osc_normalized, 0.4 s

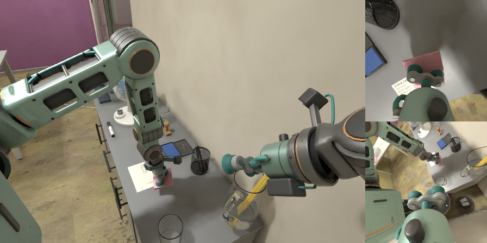R 486 -41 1277, -22 67 -71, 89 -15 -42, 40. L 480 304 864, 24 4 -97, -72 -66 -20, 0. Camera 282 -209 1541, 39 71 -59, 89 -46 3

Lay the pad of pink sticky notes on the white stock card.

[0.000, 0.000, 0.000, 0.000, 0.000, 0.000, -1.00, -0.190, 0.340, -0.061, -0.062, 0.100, 0.378, 1.00]
